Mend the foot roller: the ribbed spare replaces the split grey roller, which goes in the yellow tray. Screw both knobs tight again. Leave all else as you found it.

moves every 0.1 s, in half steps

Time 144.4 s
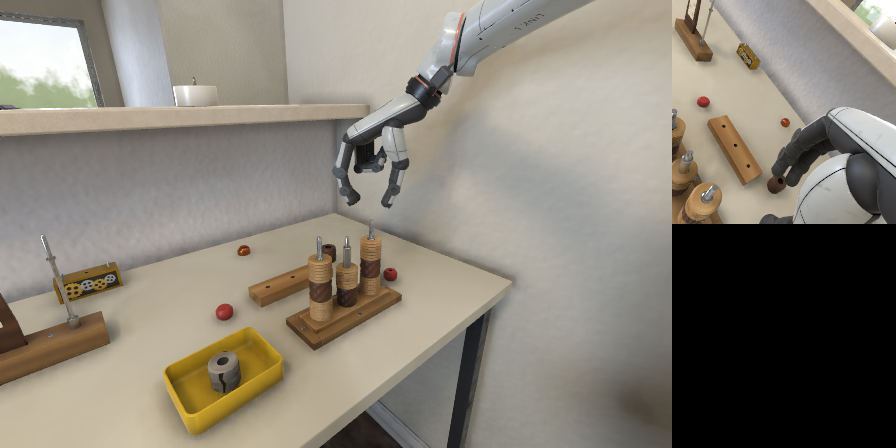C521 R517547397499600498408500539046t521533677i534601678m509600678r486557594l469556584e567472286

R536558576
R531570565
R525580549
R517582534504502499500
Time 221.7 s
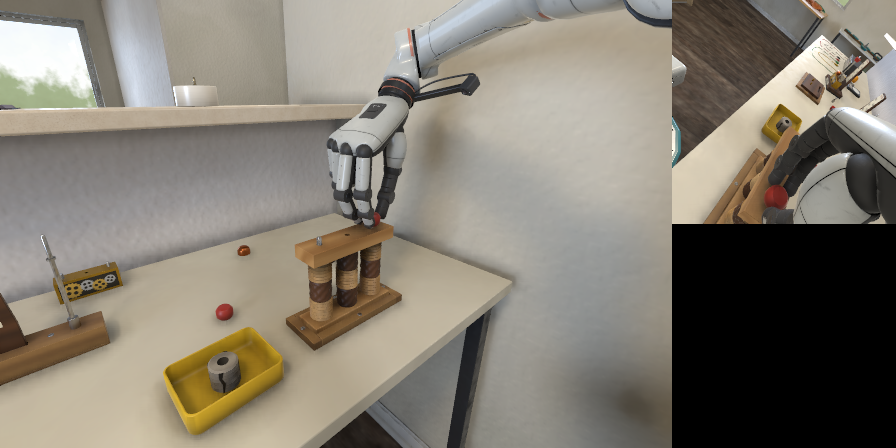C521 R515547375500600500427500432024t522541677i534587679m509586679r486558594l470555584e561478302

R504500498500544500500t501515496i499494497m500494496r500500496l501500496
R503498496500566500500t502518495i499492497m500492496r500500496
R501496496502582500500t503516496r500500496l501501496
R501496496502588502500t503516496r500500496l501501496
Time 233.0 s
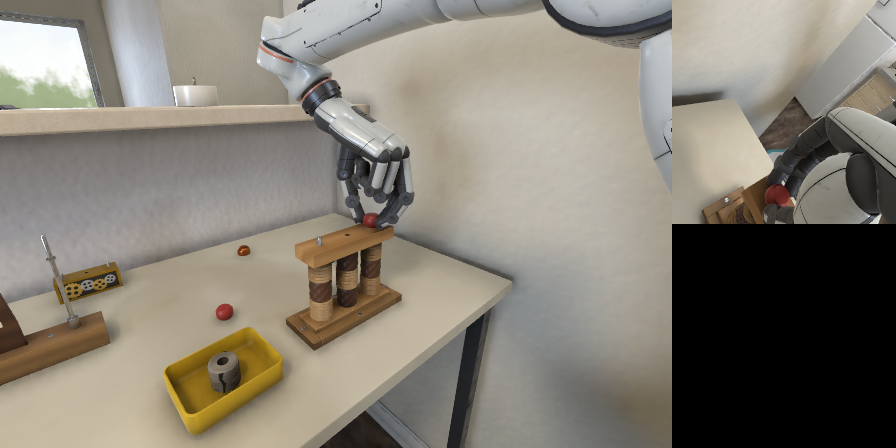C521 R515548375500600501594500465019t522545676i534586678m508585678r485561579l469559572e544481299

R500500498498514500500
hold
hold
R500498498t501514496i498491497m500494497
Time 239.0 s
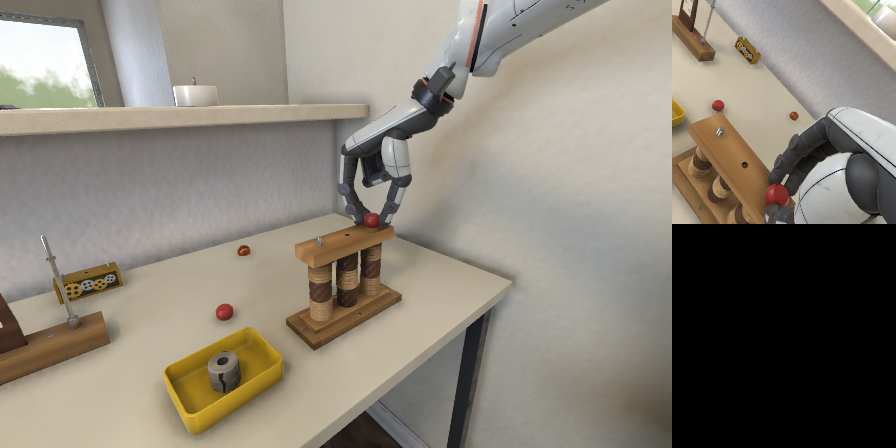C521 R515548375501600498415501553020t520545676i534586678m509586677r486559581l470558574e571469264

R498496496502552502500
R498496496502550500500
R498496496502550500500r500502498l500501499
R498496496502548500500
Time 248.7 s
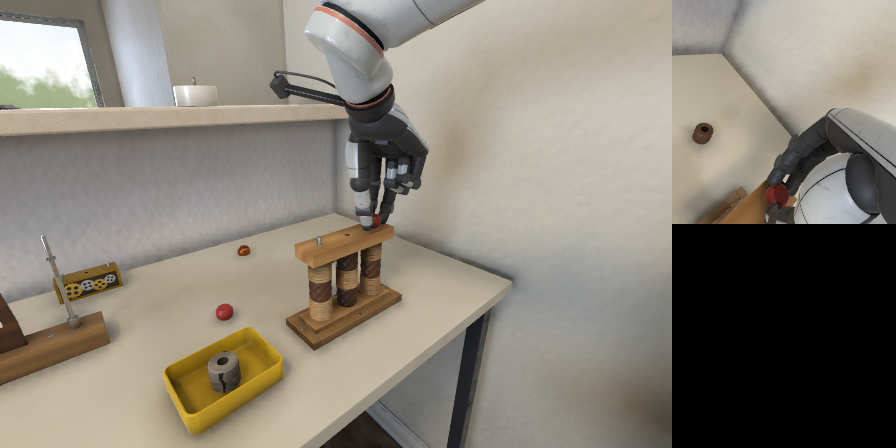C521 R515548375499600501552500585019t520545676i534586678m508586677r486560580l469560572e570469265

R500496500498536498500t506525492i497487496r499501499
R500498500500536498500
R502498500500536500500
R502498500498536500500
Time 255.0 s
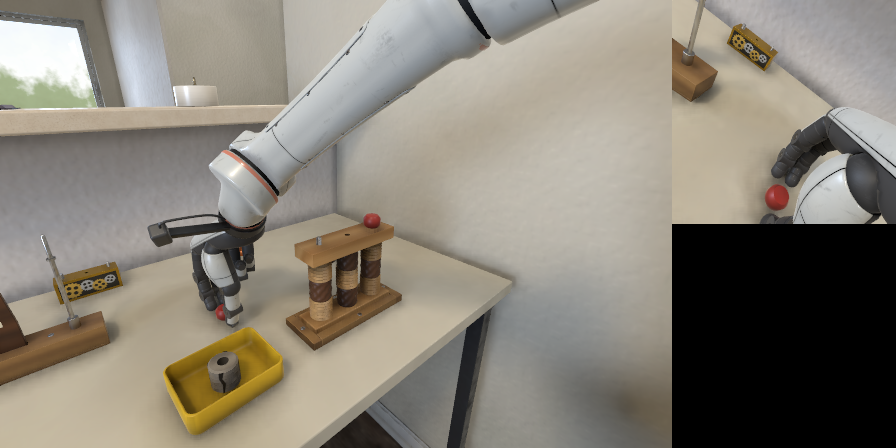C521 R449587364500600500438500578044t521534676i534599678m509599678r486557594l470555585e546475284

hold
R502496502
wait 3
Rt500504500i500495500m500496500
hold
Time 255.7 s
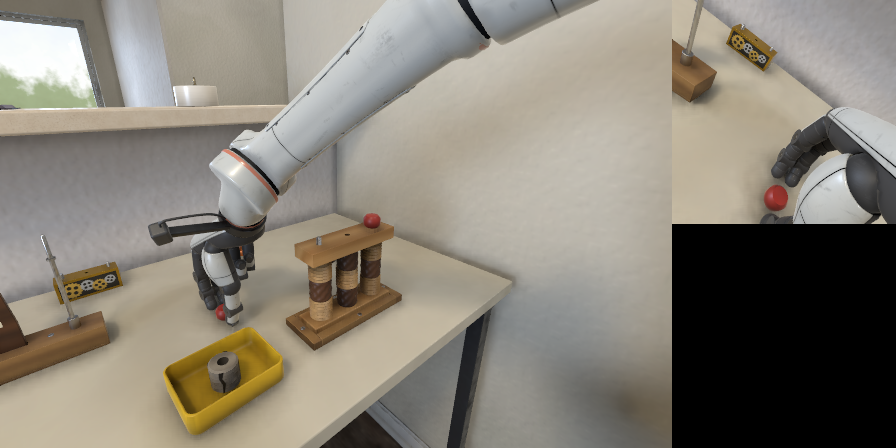C521 R449587364500600500438500578043t521534676i534598678m509599678r486557594l470555585e546475284

Rt500504500i500495500m500496500
Rt500503500i500494500m500496500
Rt500503500m500496500
Rt500503500i500494500m500496500
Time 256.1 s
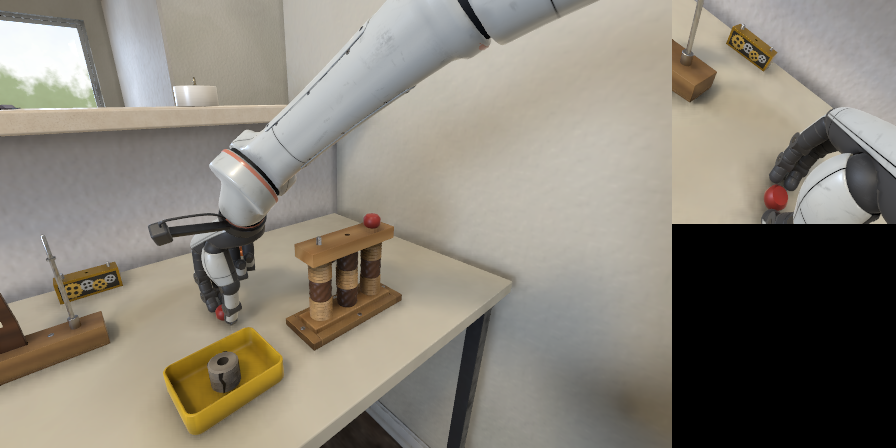C521 R449587364500600500438500578033t521539676i534591678m509594678r486557594l470555585e546475284

Rt500503500i500494500m500496500
Rt500504500i500494500m500496500
Rt500504500i500497499m500496500
Rt500499500i500500499m500496500
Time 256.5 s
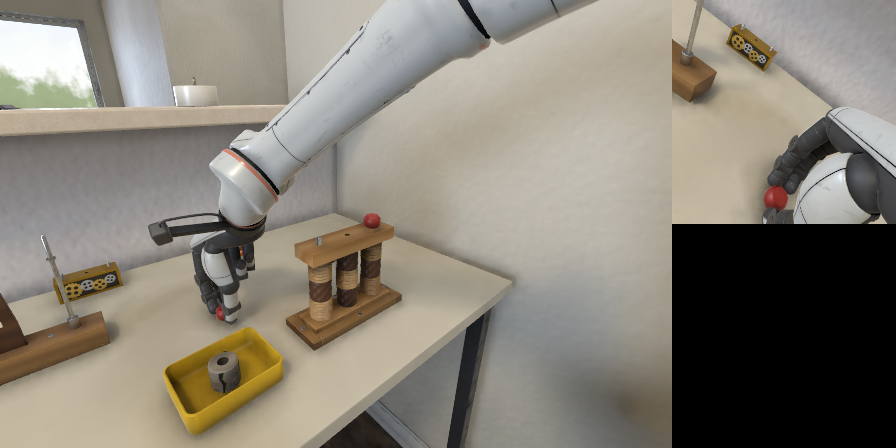C521 R449587364500600500438500578024t521541677i534586679m509588678r486557594l470555585e546475284

Rm500496500
Rm500495500
Rm500495500
Rt500503500m499500500
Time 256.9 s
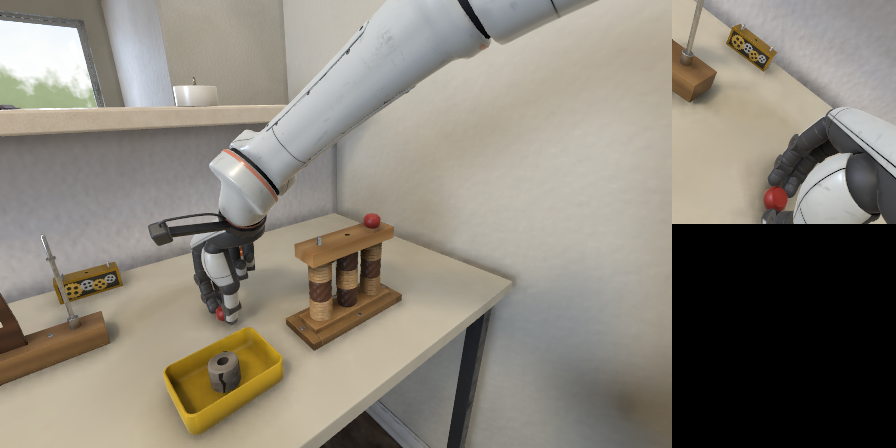C521 R449587364500600500438500578024t521539677i534586678m509583678r486557594l470555585e546475284

Rt501509499i499498500m499499499r500501498l500500498
Rt501513497i499496499m500497498r500500496l501500496
Rr500500496l501501496
Ri499494498m500495497r500500496l501501496
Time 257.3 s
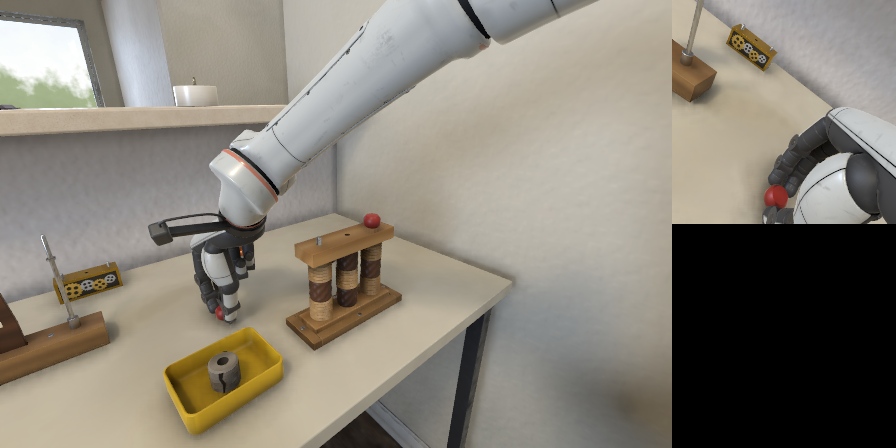C521 R449587364500600500438500578021t522543676i534586678m509584678r486557590l470556581e546475284

R502484500500494500500t500510497m499494497r500500496l501501496
R502458500500486500500r500501496
R506442499500480500500t500512497i499494498r500501496l500501497
R512446498500472500500t501513497i499493498m500494498r500501496l500501497
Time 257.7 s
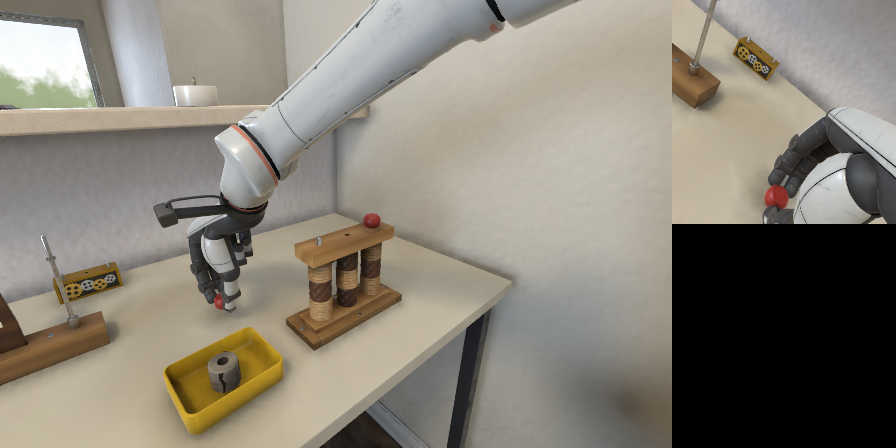C521 R449579364500600500431500572021t521543676i534586678m508584677r486557586l470557577e548474283

R514454498500466500500t501515496m500493497r500501496l500501497
R512454498500466500500t501516496i499492498r500501496l500501497
R514454496498464500500m500492497
R520454497498460500500i498491497r499502498l500501498
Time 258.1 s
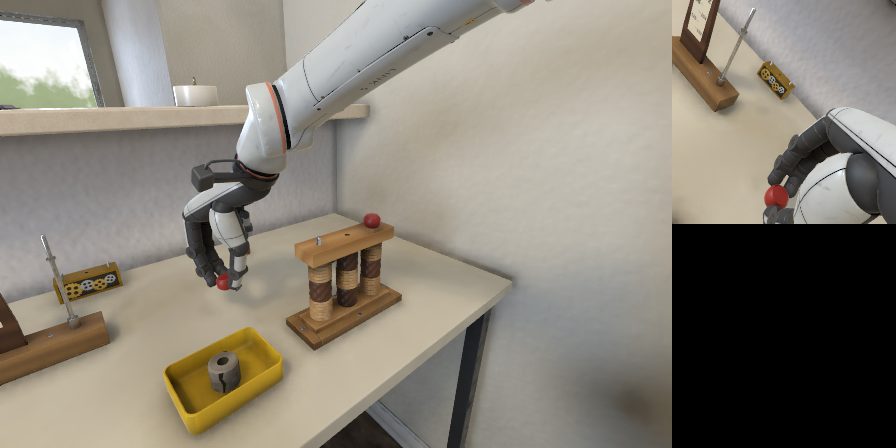C521 R452570364501600501414500552020t521543676i534585678m509583677r486558581l469559573e552473282

R524456497498456502500
R526456497498454502500
R534456496498450500500r500502499
R540456495498442498500
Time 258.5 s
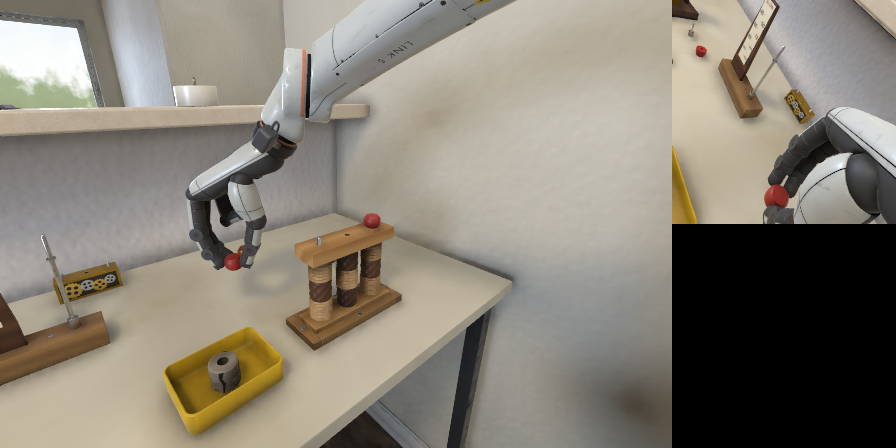C521 R457560363500600502402500519020t521543676i534585678m509583677r486560580l469559572e555473283

R546456494498436498500
R554456493496432499500
R561456492496428499500
R565458492498426498500
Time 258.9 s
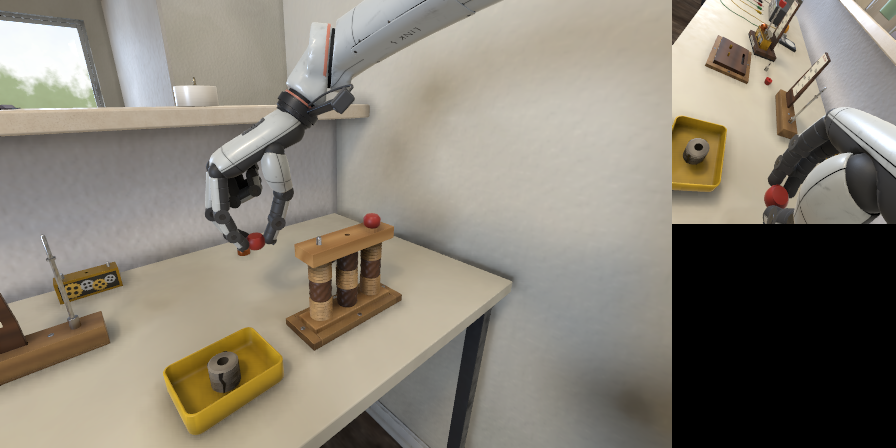C521 R468550362499600502405500468020t521543676i534585678m509583677r486561579l469559572e554475290

R569458489498426496500
R573460489495430495500
R573464491495436495500
R560480492495452495500
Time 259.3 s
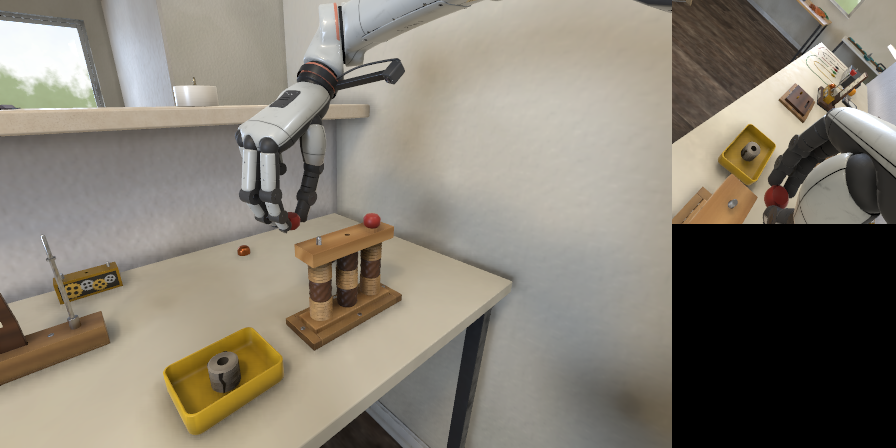C521 R483541360497600502435500424020t521543676i534585678m509583677r486561579l469559572e553477297

R540498495495472493500
R524506495495484493500
R514504496497492494500
hold
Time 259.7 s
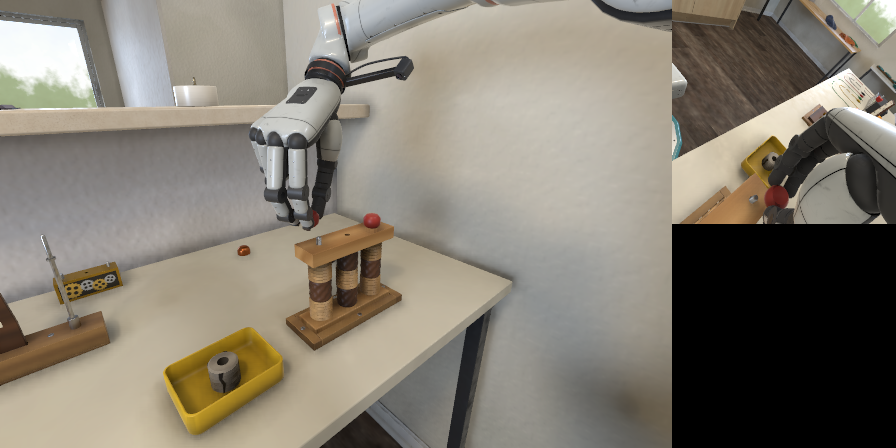C521 R489541359499600501447500415020t521543676i534585678m509583677r486561579l469559572e552479299

Rt500511497i499494498m500495498
hold
hold
hold
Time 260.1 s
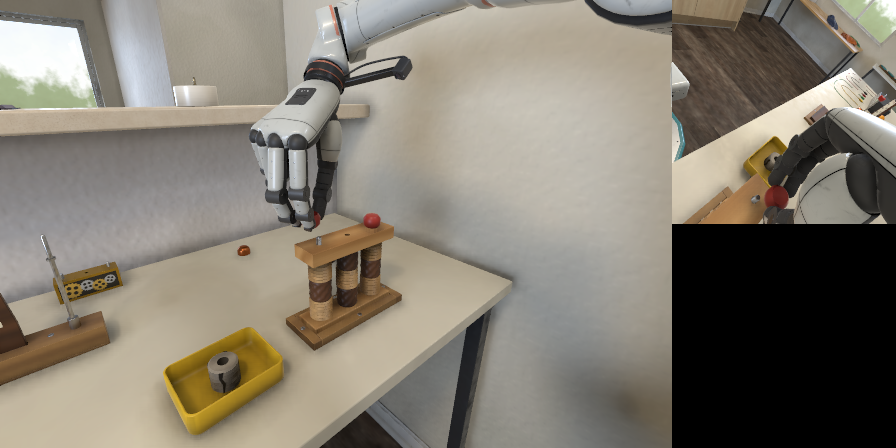C521 R489541359500600500447500415020t521543676i534585678m509583677r486561579l469559572e551479299

hold
R504500498
hold
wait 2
R504500498
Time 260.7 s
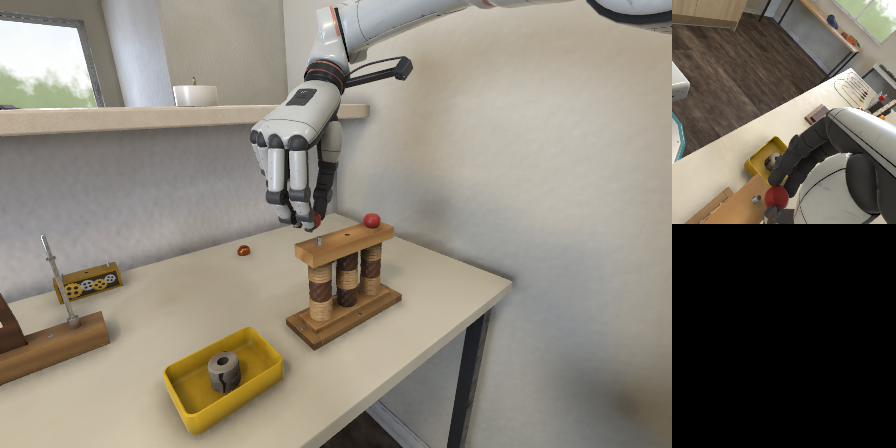C521 R489542359500600500447500415020t521543676i534585678m509583677r486561579l469559572e552479299

R507502495
R509502493
R509502493
R509502493
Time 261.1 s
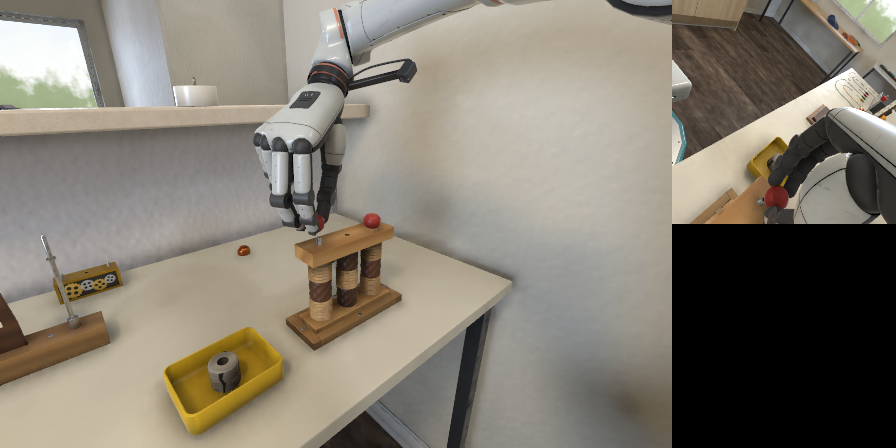C521 R491543358500600500447500415020t521543676i534585678m509583677r486561579l469559572e552478298

R509504493
R509504495
R508502497
R506502497
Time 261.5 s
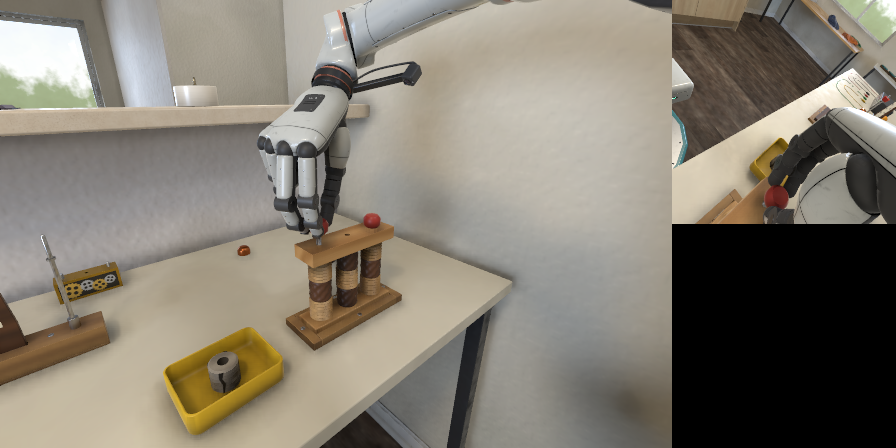C521 R492544357500600500447500415020t521543676i534585678m509583677r486561579l469559572e553477297

R504504498
R502506498
R502506498
R502508498
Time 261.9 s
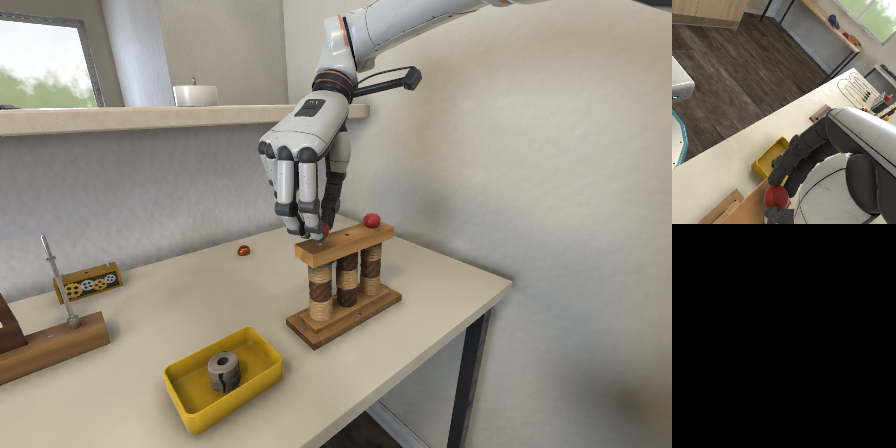C521 R492545357500600500447500415020t521543676i534585678m509583677r486561579l469559572e553477297

R502510500
R502510500
R502510498
R502508498
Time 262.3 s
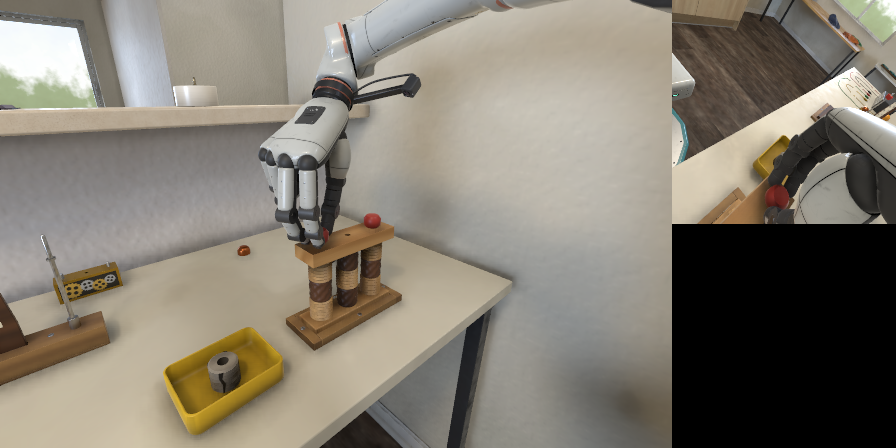C521 R492548357500600500447500415020t520543676i534585677m509583677r486561579l469559572e553477297

hold
R502504500t502513497i499494498m499494498
Rt503515497i499493498
R502498498t503516496i499492498m499493497
hold
Rt503516496
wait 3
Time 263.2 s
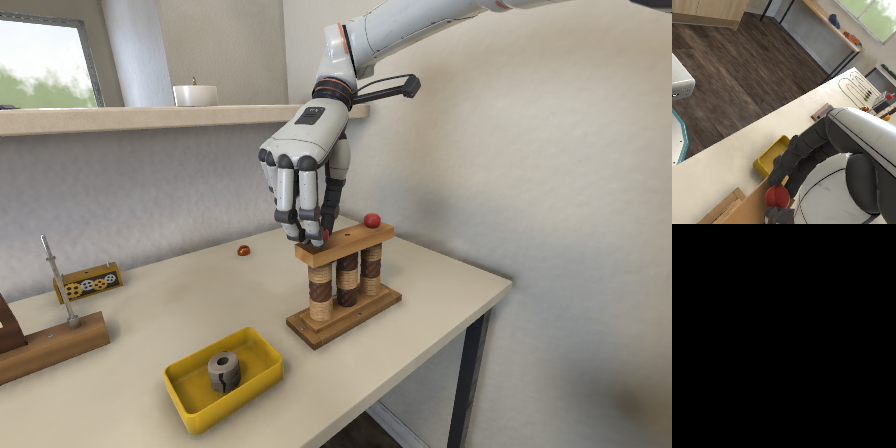C521 R492548357500600500447500415019t520543676i534584678m508583677r486561579l469559572e553477297

R502498498500522500500t503514497i498494498m500494498
R504498498500546500500t503511497i498495498m500496498
R504498498500566502500t503513497i498494498m500495498
R502498498502582502500t503515496i499492497m500494497
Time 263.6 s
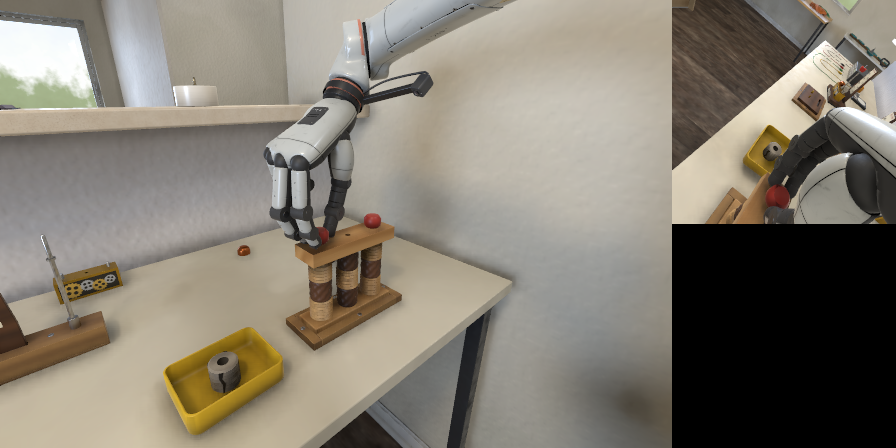C521 R492548357501600499429500429020t520543676i533585678m508583677r486561579l469559572e558474290

R502498498502588502500t503516496m500493497
R502498498502588504500
R500498498502584504500
R500498498502578502500
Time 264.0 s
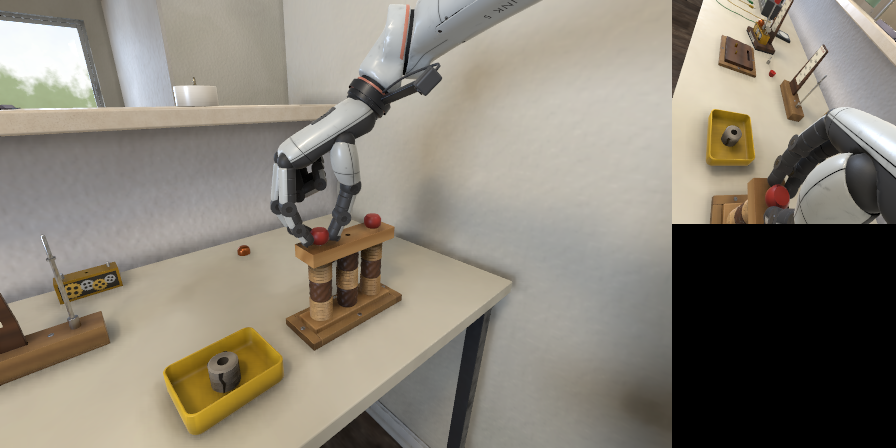C521 R492548357501600499400501494019t520543676i534584677m509583677r486561579l469559572e567470272

R500498498504570501500
R499498496504566501500
R499496496502558502500
R499498496502552502500
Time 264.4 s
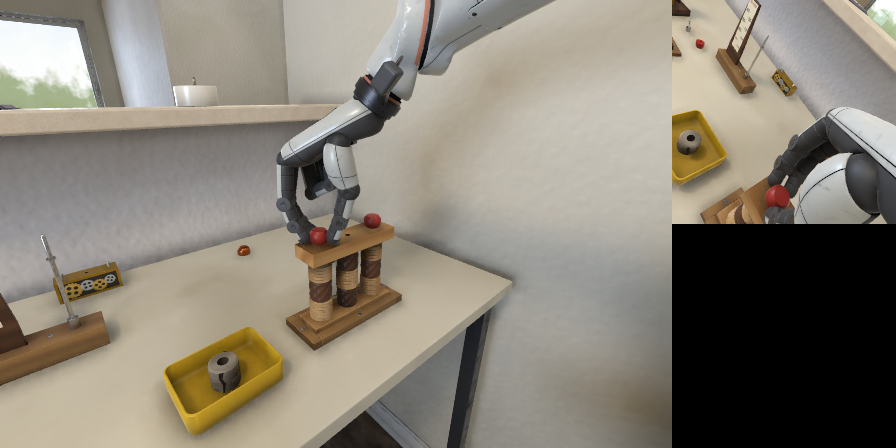C521 R492548357501600499407501538019t519543676i534584677m509583677r486561579l469559572e573469259

R500498498502550500500
R500498498502550500500t505517496
R498498498502550500500
R498498496502548500500
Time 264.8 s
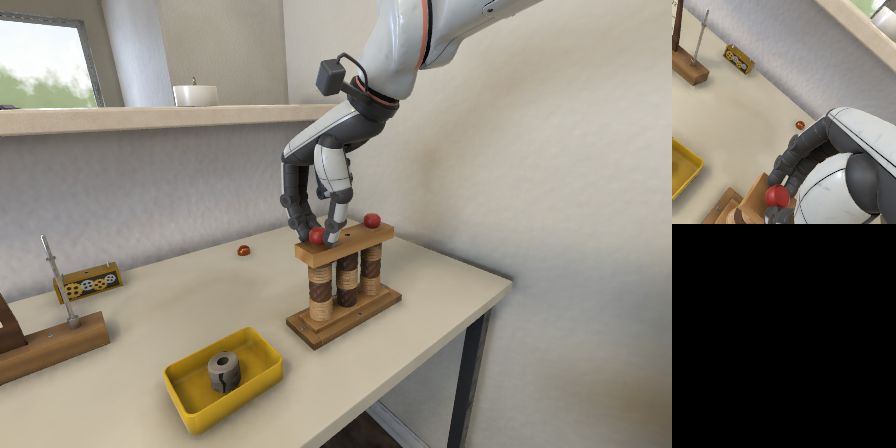C521 R492548357500600499428501570019t520543676i534584677m509583677r486561579l469559572e578470254

R498498496502548500500
R500498498502548500500
R498498498500550500500
R498500498500556500500
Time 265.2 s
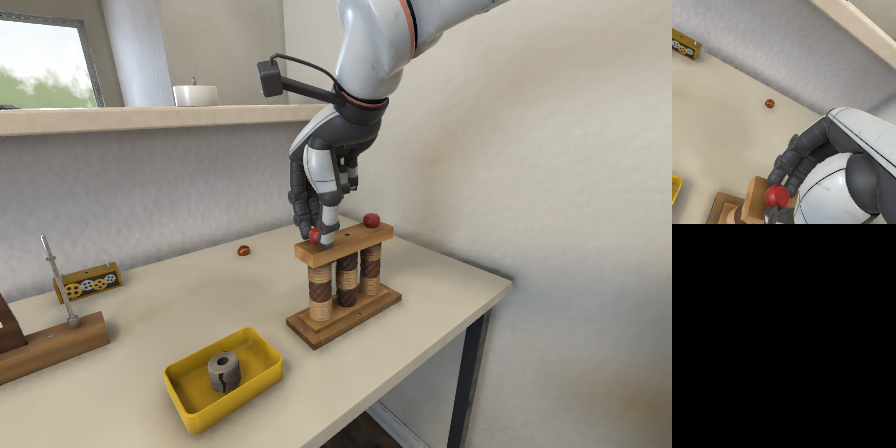C521 R492548357500600499463500593019t520544676i534585677m509583677r486561579l469559572e580470254

R498500498500558498500
R498498500500566498500
R498500500500580498500
R498500500500592498500
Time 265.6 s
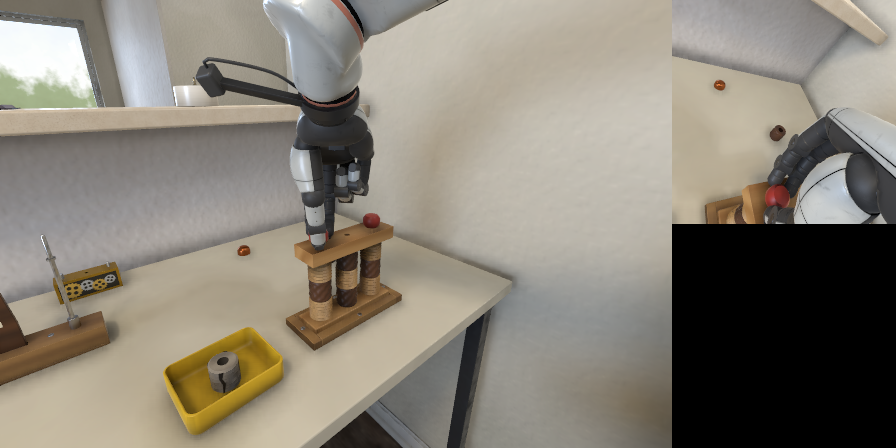C521 R493548358499600500513500599019t520544676i534585677m509583677r486561579l469559572e574469261

R498500500500598498500
R498500500498600498500
R500500500498600498500
R500502500498602498500
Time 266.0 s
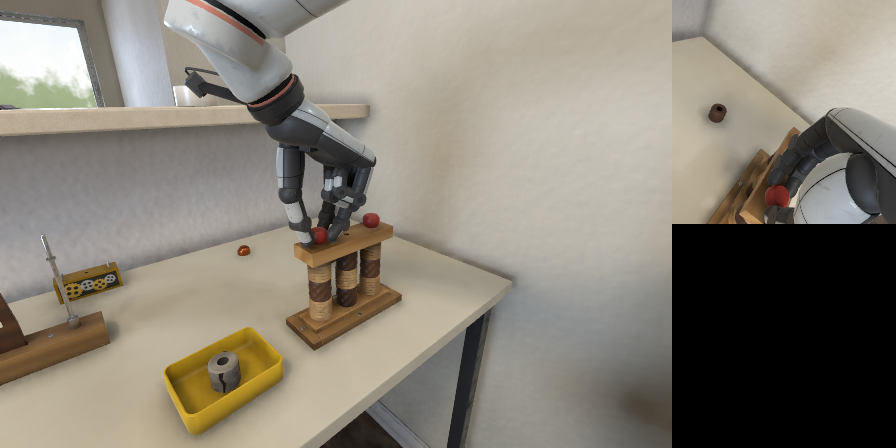C521 R493548358499600501577500563019t521544676i534585677m509583677r486561579l469559572e556471274

R502502500496602499500
R502502500496598499500
R500502500496582499500
R500502500498560498500
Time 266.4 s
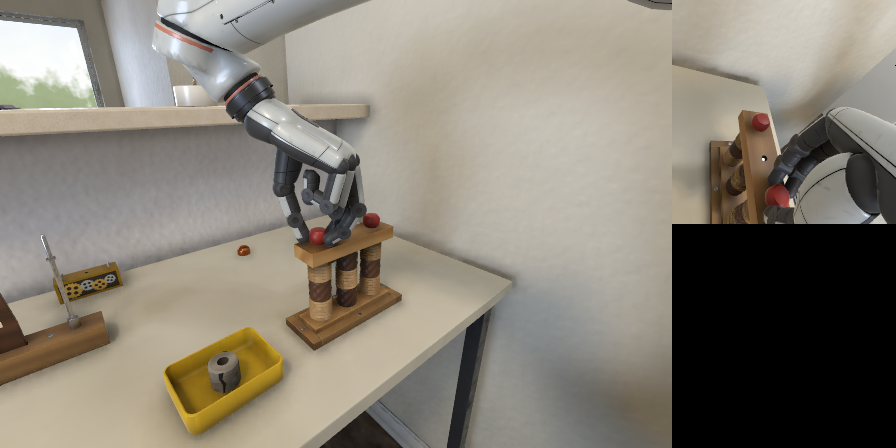C521 R493548357500600501600500498019t521544676i534585677m509583677r486561579l469559572e540478288

R502502500498534500500
hold
hold
R502496500t503512497i498492498m500494498
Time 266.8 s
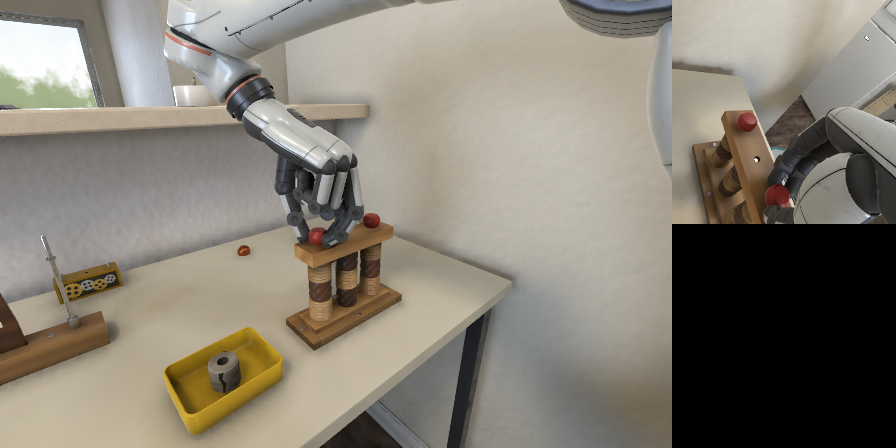C521 R493548357500600500598500483019t521544676i534585677m509583677r486561579l469559572e538480291

R502492500498496500500t501505499i499497499m500498499
R502492500500476500500t500499500i500501500m500501500
R502492498500454500500
R503492496500432500500t499499500i500502500m500502500
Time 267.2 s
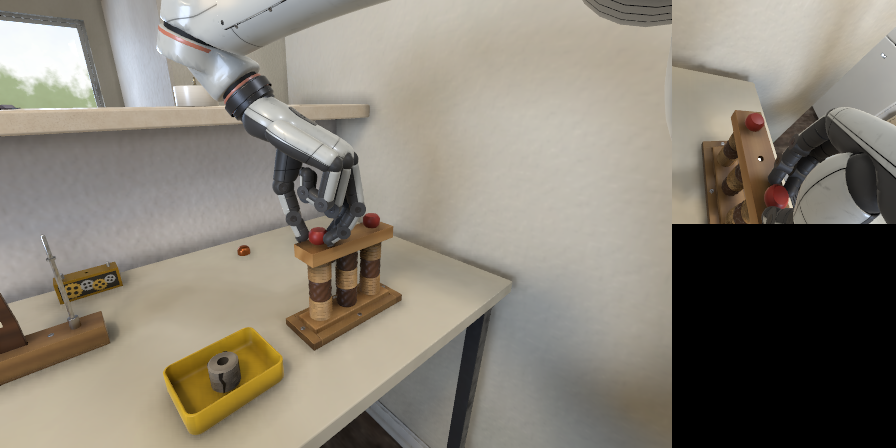C521 R493547357500600499600500501023t522542677i534587678m509585678r486561579l469559572e540478288

R504496498502414500500t500498500i500502500m500502500
R504496499502404502500t500496500i500505500m500506500r500499501l500499501
R502496500502400502500i500505500m500508500r500498506l501498505
R502496500502400502500t500499500r500498505
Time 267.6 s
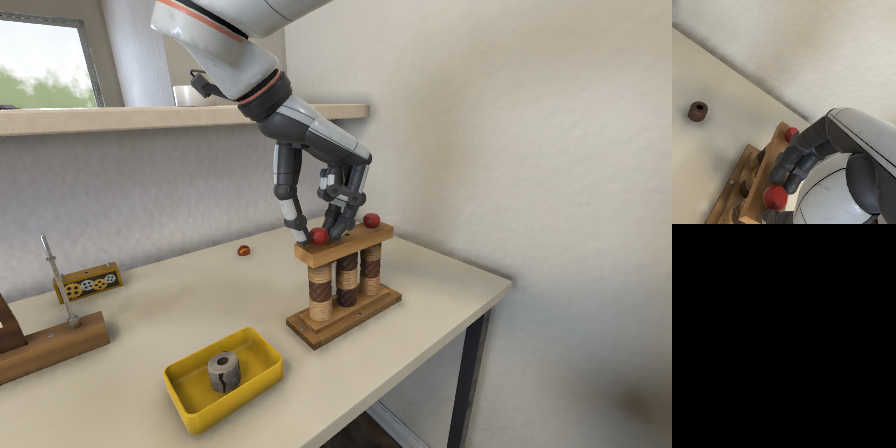C521 R493547357501600499576500565032t521538677i534592678m509591678r486560581l469558574e555471274

R504496498502400502500t500501500r500498508l501498508
R504496499502400502500r500500505l500499505
R504496499502402504500t500501500r500500505l500500504
R504496499502414504500r500500503l501500502
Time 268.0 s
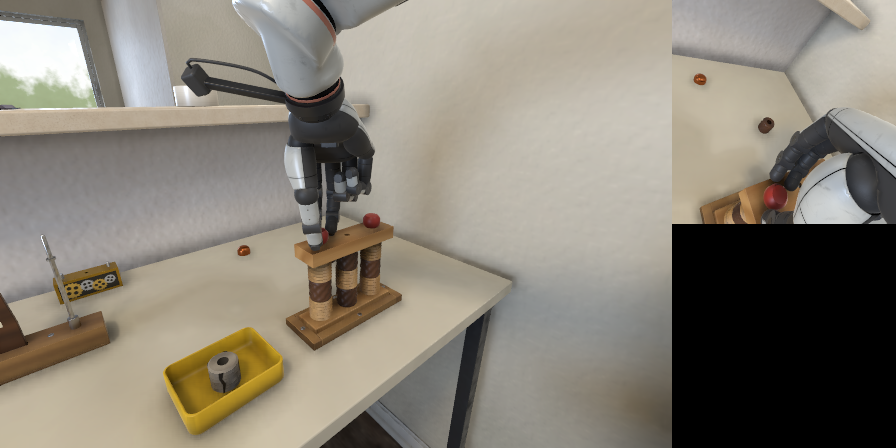C521 R493547357502600499519501598033t521539677i534593678m509594678r486559589l469556581e574469261

R504496499502432504500r500500503l501500502
R502496502502440504500r500499502l501500502
R502496502502442504500r500499502l500500502
R502498502500448502500l500499502
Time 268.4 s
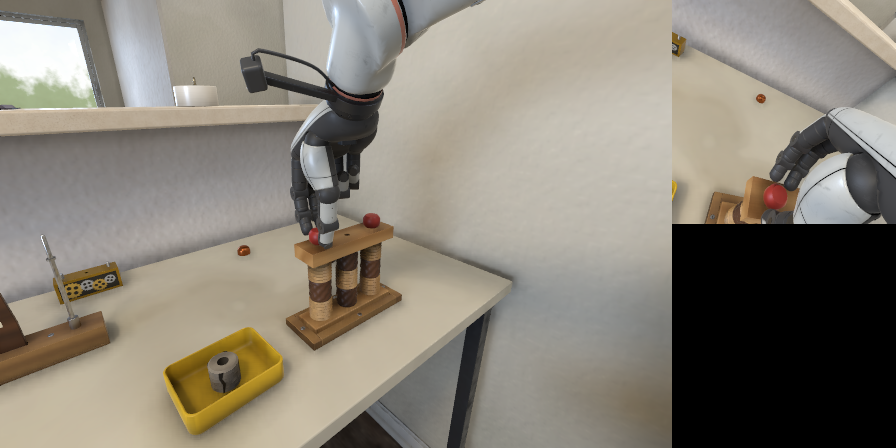C521 R493547357501600500466501594033t521539677i534593678m509594678r486558592l470556583e580470254

R502498502500452502500r500499501
R502500502500452502500
R504498501500452502500
R502498502500452502500
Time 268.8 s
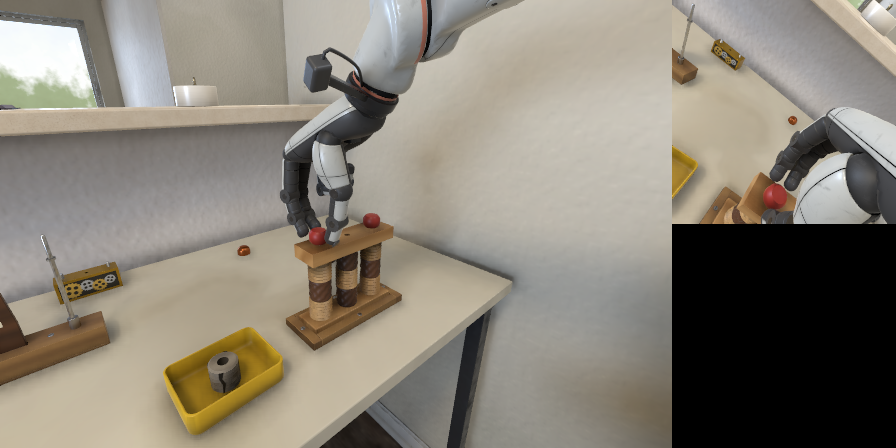C521 R493547357501600500434501575033t521539677i534593678m509594678r486557594l469555585e578470253

R500498502498452502500
R500500502498450502500
R500500502498450502500
R500498500498446502500
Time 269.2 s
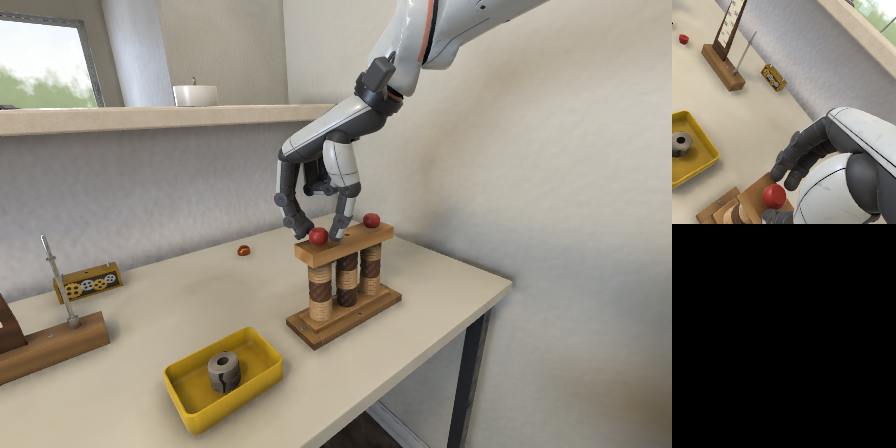C521 R493547358501600501411500545033t521539677i534593678m509594678r486557594l469555585e574469258

R502500500498440500500
R502500502498434500500
R500500500498430500500
R500500500498422500500
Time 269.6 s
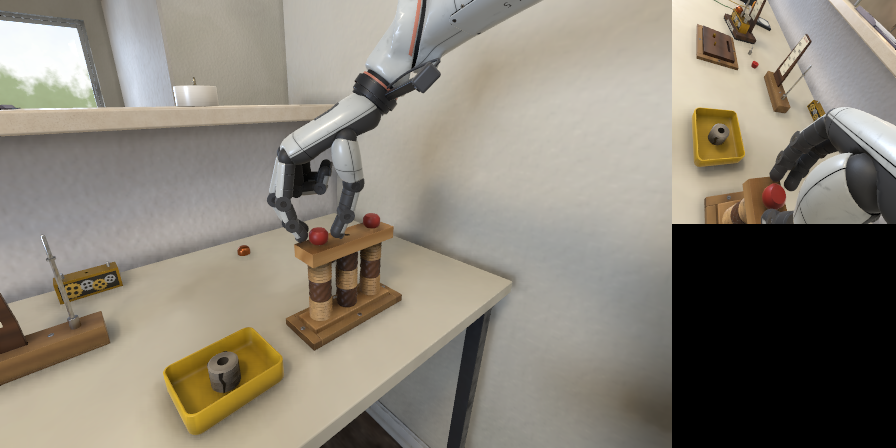C521 R493547358500600502400500499033t521539677i534593678m509594678r486557594l469555585e568469271

R500502500498416498500
R500502500496414499500
R500500500496412499500
R502500500496424497500
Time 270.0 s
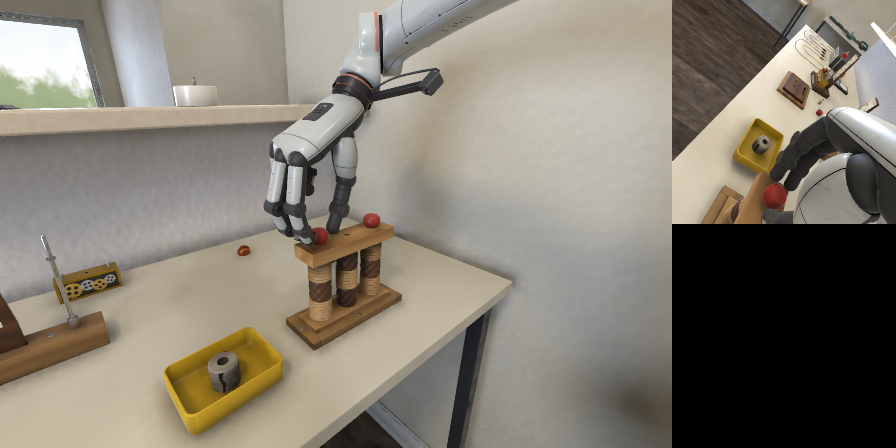C521 R492547358498600502426500433033t521539677i534593678m509594678r486557594l469555585e559474290

R502500498496442497500
R502500498498466496500
R500500498498486498500
R502498498498498498500
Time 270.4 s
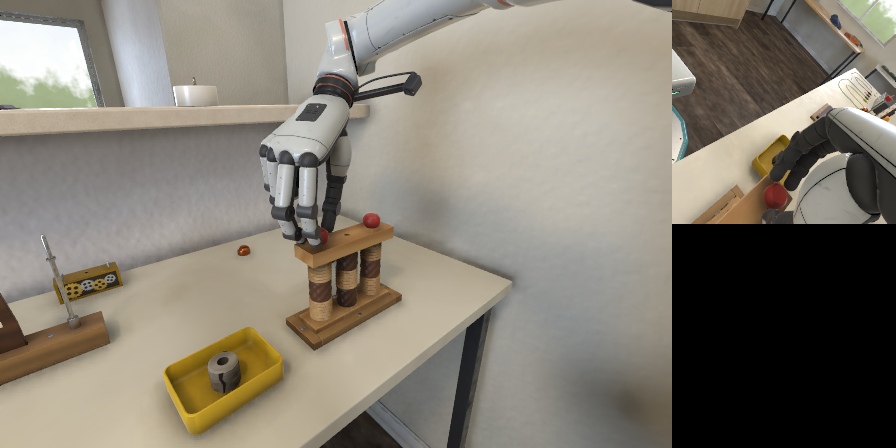C521 R492547358499600501449500414033t521539677i534593678m509594678r486557594l469555585e554477297

hold
Rt500503500i499499500m500498500
R502500498t500506500i499496500m500495500
R502500498500502500500t500506500i500496500
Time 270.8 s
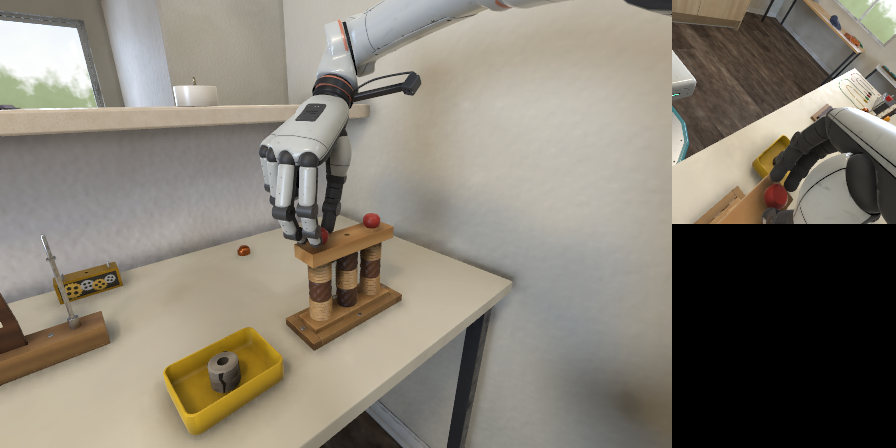C521 R492547357500600500448500414031t521540677i534593678m509593678r486557594l469555585e553477297

Rt500505500i500496500m500495500
R502500498500504500500t500500499i500496500m500495500
Ri500496500m500495500
R502500498500504500500t500505499i500500499m500499500l501500499
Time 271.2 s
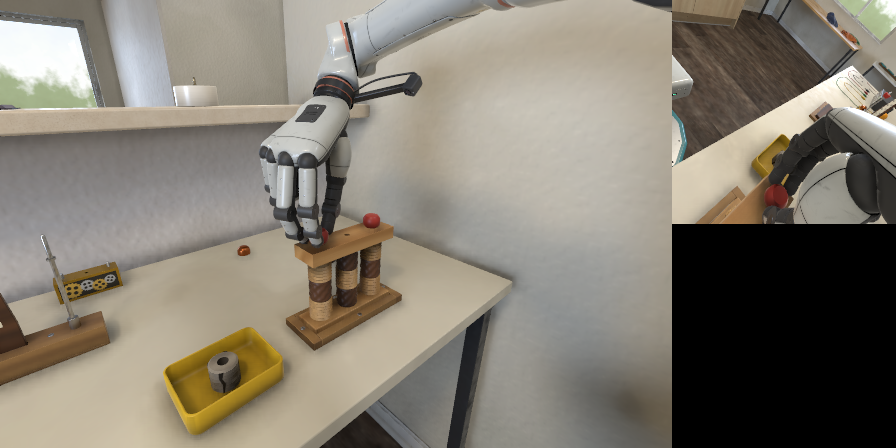C521 R492547357500600500446500416023t521542677i534587678m509587678r486557594l469555585e554477297

R502498500500518500500t501513497i499498499m500498498r500501497l501501497
R504498499500540500500t501517496i499497498m500496497r500500496l501501496
R503498496500562500500t502516496i499495499m500494497r500500496l501501496
R503496496500580502500t503516496i499493498m500493497r500500496l501501496
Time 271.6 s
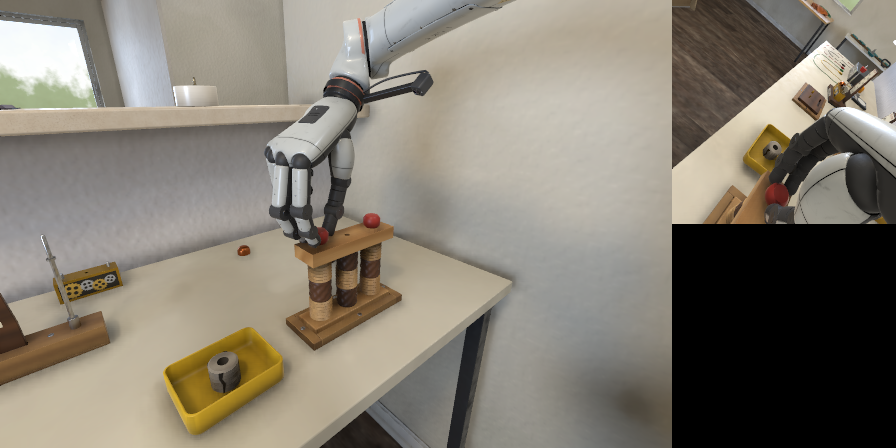C521 R493547357501600500425501434020t520546676i534588677m509587677r486557590l470556581e558474291

R501496496500588502500t504517495i499493498r500500496
R499496496502588502500m499492497r500501496l500501497
R499496496502586504500r500501496l500501497
R499496494502576504500r499501496l500501497
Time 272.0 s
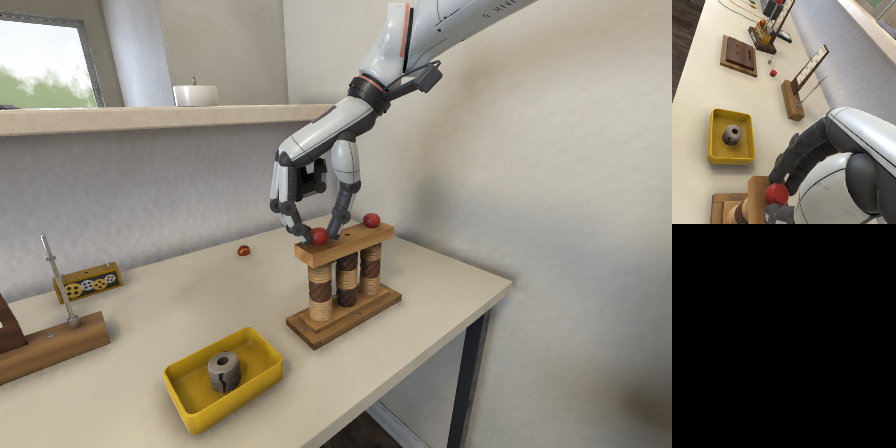C521 R493548357502600499401501486020t520546676i534588677m509587677r486558586l470557577e567470273

R499496496504570501500
R498496496504566501500m500493497r499501497l500501497
R498494496502560502500
R498496496502554502500
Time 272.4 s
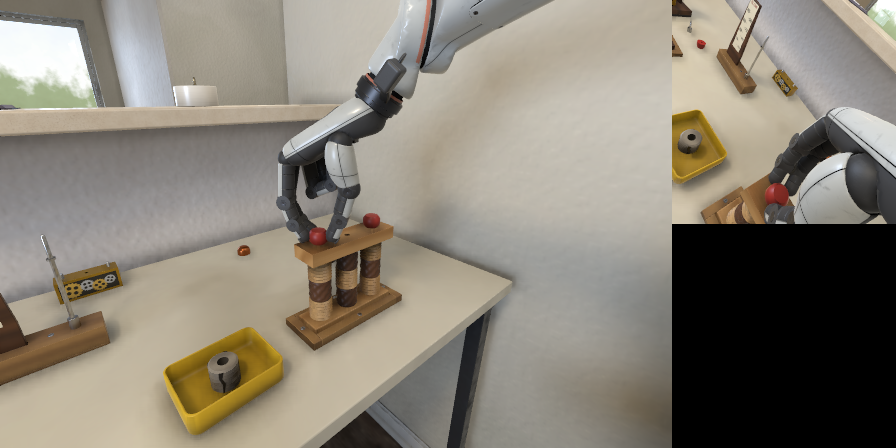C521 R493548357501600499409501542020t521546676i534588677m508586677r486559581l469559574e573469259

R498496496502550502500i499493498r500502498l500501499
R498496496502548500500
R498496498502548500500
R498496498502548500500
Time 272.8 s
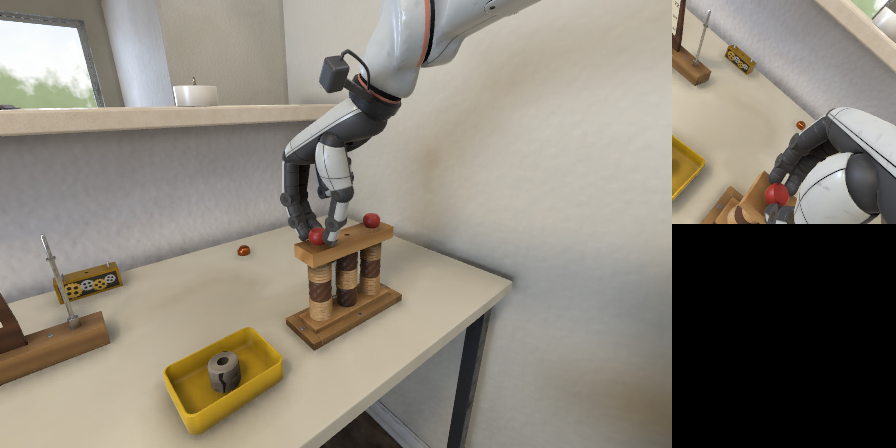C521 R493548357500600499428501569020t520546676i534587677m508586677r486560580l469560573e578470254

R498496498502548500500
R496496499502548500500
R496496499502550500500
R498496500502554500500
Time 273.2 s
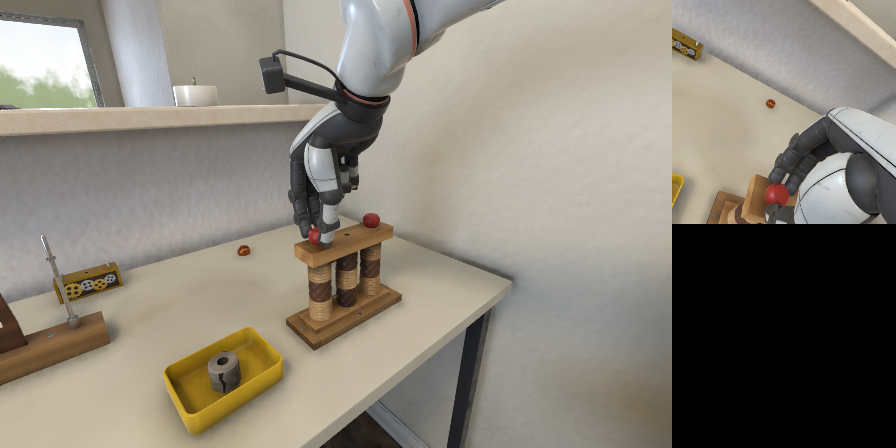C521 R493548357500600499462501593020t520546676i534588677m508587677r486560579l469560573e580470254

R498496500502558498500
R496496501500562498500
R496498502500576500500
R498498502500590498500
